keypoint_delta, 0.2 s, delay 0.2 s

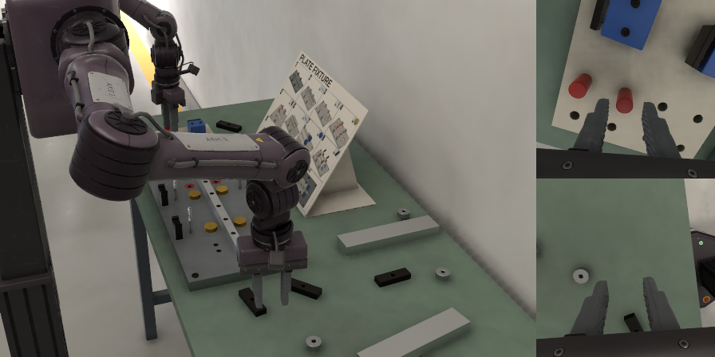R 6 795 955, 0 100 0, -99 0 -16, 34. L -272 882 1804, 0 100 0, 56 1 -83, 32. Base. Camera 963, 0 50 86, 100 0 0

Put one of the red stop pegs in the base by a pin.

R500500500501500500501500500 L500525502501500497501501497 B500500500
